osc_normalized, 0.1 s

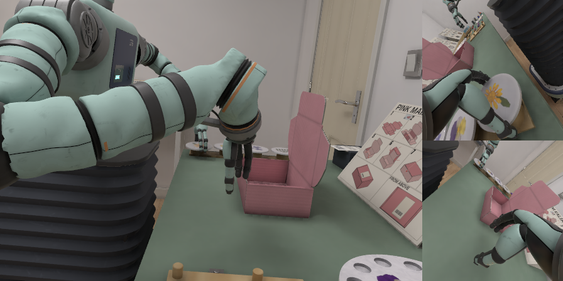R 374 -265 934, 3 7 -100, 34 94 7, 59, tips 12 3 105, 18 75 106, 4 76 106. L 285 356 835, 1 -4 -100, -26 97 -4, 81, tips 13 14 101, 18 -95 101, 3 -93 102. Base. Camera 324 -799 1117, 0 98 -21, 100 1 8

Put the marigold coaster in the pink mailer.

[0.000, 0.000, 0.000, 0.000, 0.000, 0.000, -0.47, 0.000, 0.000, 0.000, 0.000, 0.000, 0.000, 0.000, 0.000, 0.000, -0.001, 0.001, 0.024, 0.000, 0.000, 0.000, -1.00, 0.000, 0.000, 0.000, 0.000, 0.000, 0.000, 0.000, 0.000, 0.000, 0.000, 0.000, 0.000]
